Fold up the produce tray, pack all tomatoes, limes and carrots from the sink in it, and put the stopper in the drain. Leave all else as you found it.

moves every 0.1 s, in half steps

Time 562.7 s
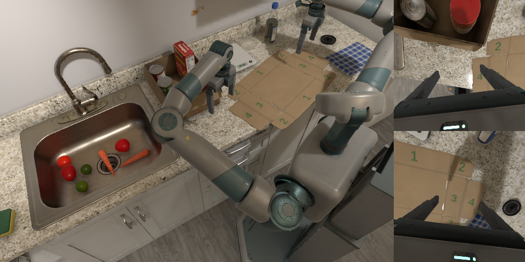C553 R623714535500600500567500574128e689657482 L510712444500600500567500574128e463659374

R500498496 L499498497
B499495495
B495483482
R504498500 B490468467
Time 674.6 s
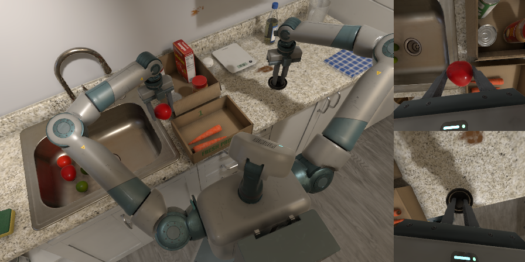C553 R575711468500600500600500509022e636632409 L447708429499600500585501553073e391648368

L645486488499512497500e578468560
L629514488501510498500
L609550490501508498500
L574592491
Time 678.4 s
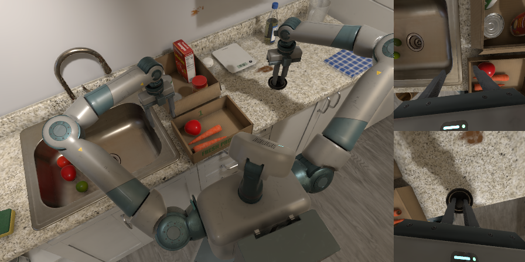C553 R575711468500600500600500509022e636632409 L444709421497600497584504554086e388648364

L357512472495488504500e435534431
L355514473497488505507e442534433
L357514472496488507500e447536435
L355514471496488507500e451536436
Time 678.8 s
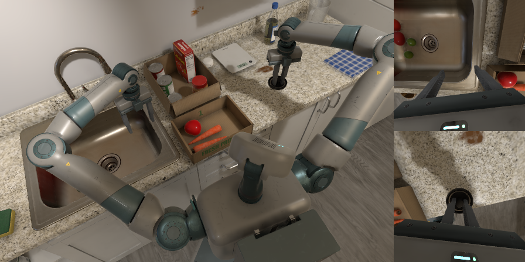C553 R575711468500600500600500509022e636632409 L421711417495600495580507559093e378653352

L357516472496488507503e456538440
L357516472497488505500e461534443
L359518473497488505500e464534445
L359520473497488505500e469534450
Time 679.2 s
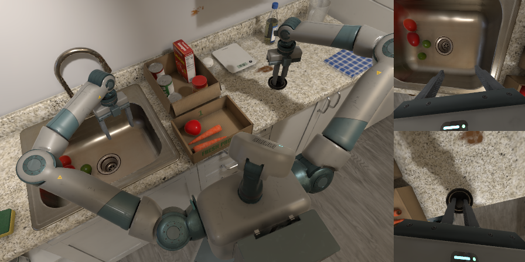C553 R575711468500600500600500509022e636632409 L398714413493599493576510564096e370659342

L359520473496488507500e473534455
L359522473496488507500e477530459
L359522473496488507500e480528466
L359524473497488505500e483526470
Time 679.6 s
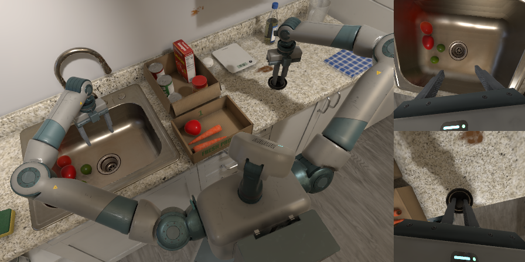C553 R575711468500600500600500509022e636632409 L375718410491599490571514569096e366664334

L359524473497488505500e486524476
L359526473497488505500
L361526474496490507500
L361526474496490507500
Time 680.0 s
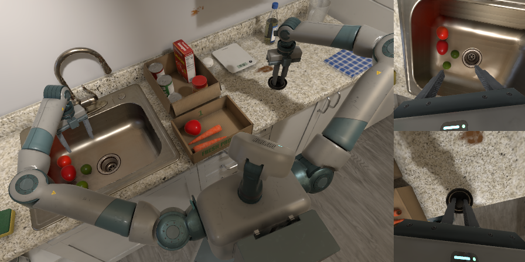C553 R575711468500600500600500509022e636632409 L352722406490599487566517573096e364668330

L362526475496490507500
L365534474497488505500
L370546475497488505500
L392568480497490505500e499528518
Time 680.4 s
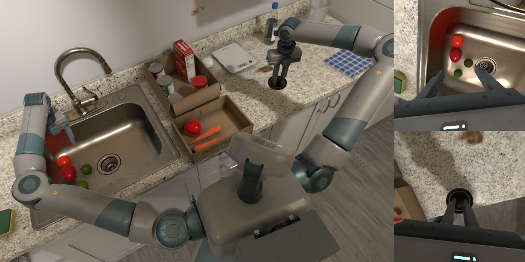C553 R575711468500600500600500509022e636632409 L331728402489598484561519577096e363672331

L424594484e496536511
L458604492
L481594496
L494568499
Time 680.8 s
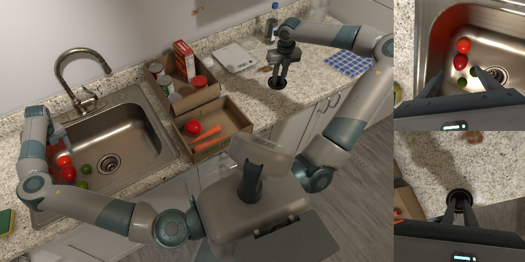C553 R575711468500600500600500509022e636632409 L323744400488598483560521578096e362678332

L500538500
hold
hold
hold
hold
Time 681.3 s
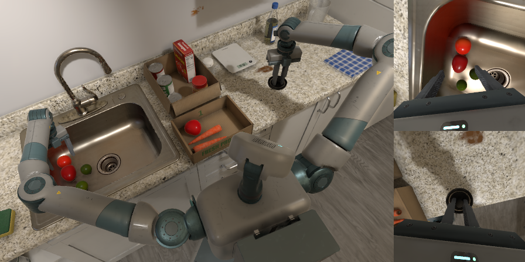C553 R575711468500600500600500509022e636632409 L323748401488598483560521578096e362680332

hold
hold
L505494498
hold
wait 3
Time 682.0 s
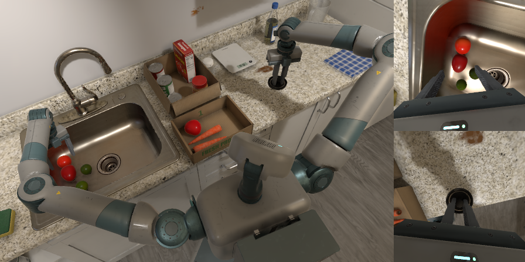C553 R575711468500600500600500509022e636632409 L324747401488598483560521578096e361680332

L498514496
L494534494500500500497
L490566490
L486590485500500500497
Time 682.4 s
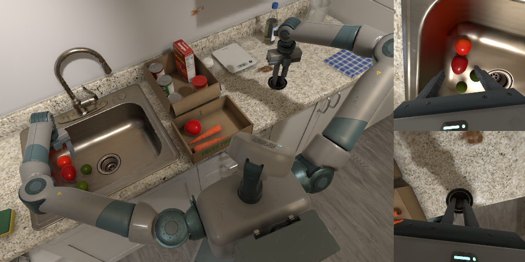C553 R575711468500600500600500509022e636632409 L322754400488598483560521578090e361682332

L486604480
L486602480502500501497
L489584482
L492562486502500501497
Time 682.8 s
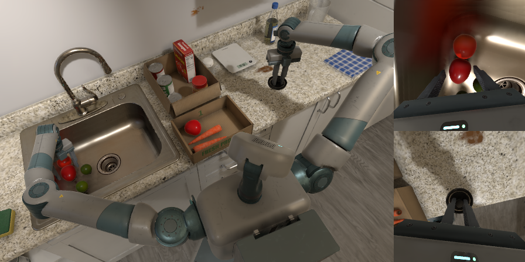C553 R575711468500600500600500509022e636632409 L320768397488598483559521578087e360689330

L498536492
L500518496500500500497
L501504498
L501498498500500500497
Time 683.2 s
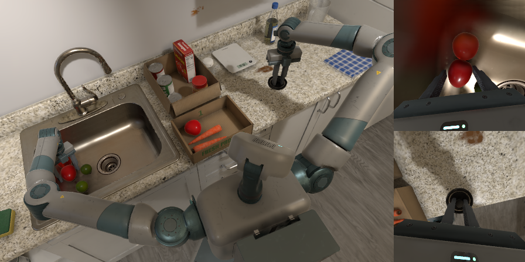C553 R575711468500600500600500509022e636632409 L320773397488598483559521578078e360691330

hold
L501498498500500500497
hold
L503498499500500500497
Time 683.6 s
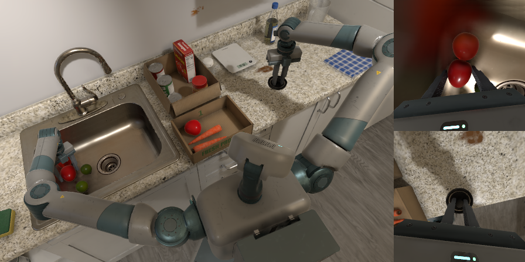C553 R575711468500600500600500509022e636632409 L319773397488598483559521578072e360691330

Le502496508
L503496499500500500497
hold
L501496498502500501497
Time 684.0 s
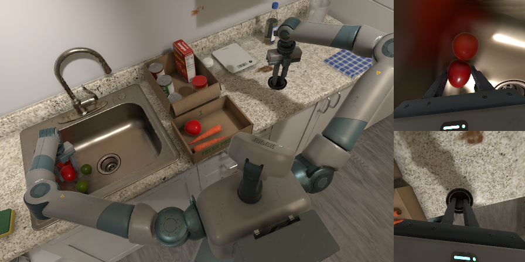C553 R575711468500600500600500509022e636632409 L320773397488598483560521578069e360690331

hold
hold
hold
L503476502
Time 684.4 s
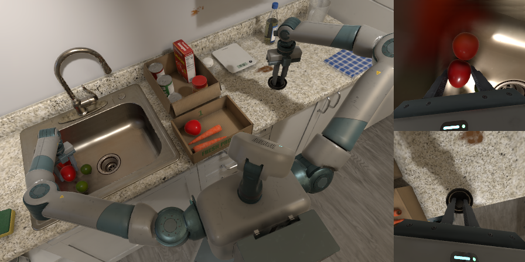C553 R575711468500600500600500509022e636632409 L320773396488598484559521578069e360690330

L505452503
L508414507
L509382508
L510360510
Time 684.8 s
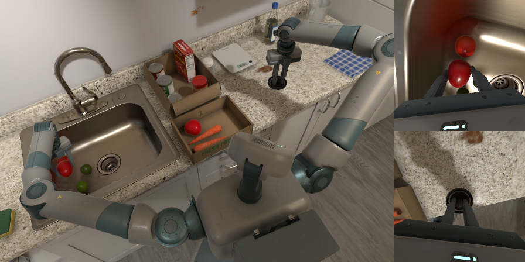C553 R575711468500600500600500509022e636632409 L320763398488598484559520578069e360686329

L512352511e512440520
L516350512e515434522
L525352512497498501500
L545360514497496501500
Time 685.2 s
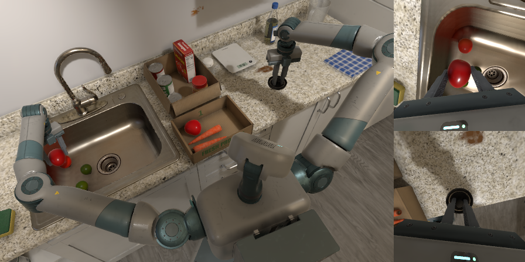C553 R575711468500600500600500509022e636632409 L323737400487598484559521578069e362677331

L568374518498494499500
L597402520500490500500
L618428523500488500500
L636450524500486500500e513468514
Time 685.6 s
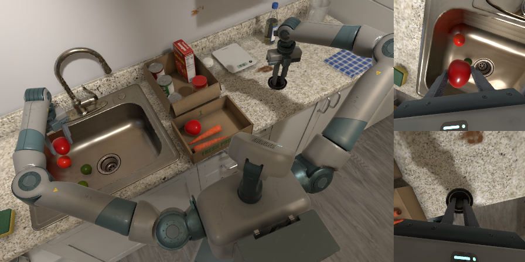C553 R575711468500600500600500509022e636632409 L338722404488598483555521581069e364669332

L643464523500484500500e516460516
L647472524498484499500e520456521
L648476522498482499500e522458526
L647476524499484497500e523464536
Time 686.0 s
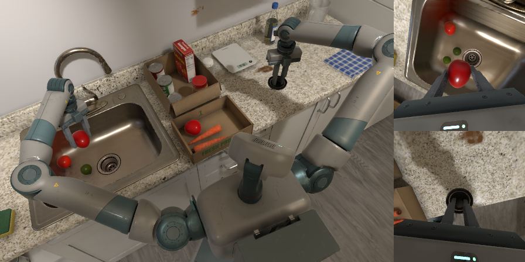C553 R575711468500600500600500509022e636632409 L361717407489598481547522585069e367663335

L647478524499484497500e524470539
L647478524501484498500e526470547
L647478524501484498500e530470552
L647480524501482498500e535468556
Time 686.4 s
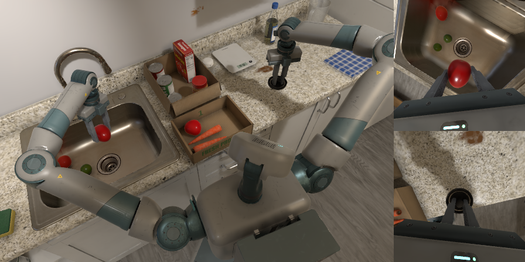C553 R575711468500600500600500509022e636632409 L381715411490598481541521589069e371657341

L647480524499484497500e540466559
L647480524499484497500e544466564
L647482524501484498500e548466566
L647482524501484498500e554464567
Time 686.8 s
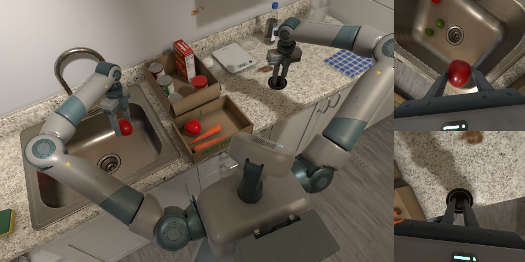C553 R575711468500600500600500509022e636632409 L408712416493598480531521593069e377652350

L646482523500484500500e559464570
L646482523500484500500e564464570
L646482523500484500500e570466572
L647484524501484498500e573468571
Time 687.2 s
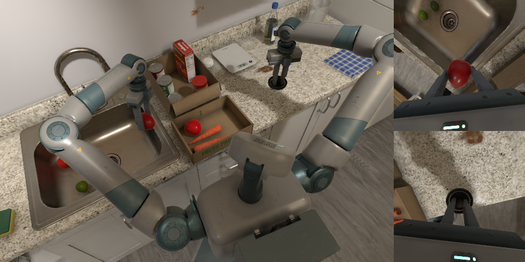C553 R575711468500600500600500509022e636632409 L431709420494598479523521595069e387645360

L647484524499484497500e578470569
L646486525499484497500e582470570
L645486524501484498500e588472568
L645488524501482498500e592476566
